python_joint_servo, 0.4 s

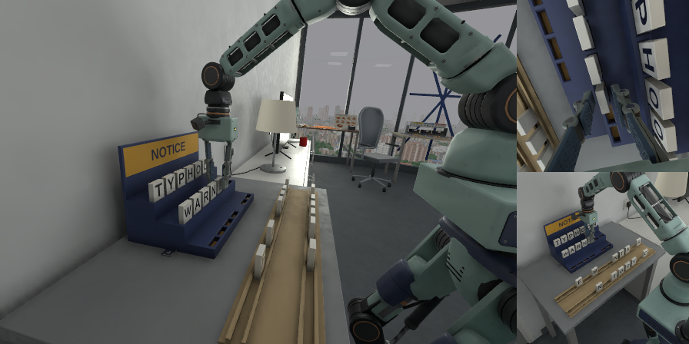R joints -1 50 -11 75 11 56 -101, 627 -59 94, -1 1 -100, 100 -2 -1, 30. Torso joints 373. Base. Camera 392 544 312, 18 -94 -28, -98 -21 6
arm.servo_j([-0.017, 0.881, -0.196, 1.317, 0.191, 0.971, -1.769])
arm.gripper.move(0.030)
torso.move(0.373)
base.move(0.000, 0.000, 0.000)

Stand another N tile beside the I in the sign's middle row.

arm.servo_j([-0.022, 0.824, -0.199, 1.314, 0.177, 1.029, -1.757])
